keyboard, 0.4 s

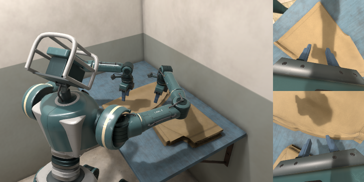R 84 831 1152, -23 97 9, 32 -1 95, 49. L -113 823 1173, -15 99 6, 36 0 93, 49. Base. Camera 917, -3 56 83, 100 5 0

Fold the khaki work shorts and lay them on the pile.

R> a24 f2 s7 i2 e15 j5 z8 L> a2 f1 w52 i2 e14 j3 z8
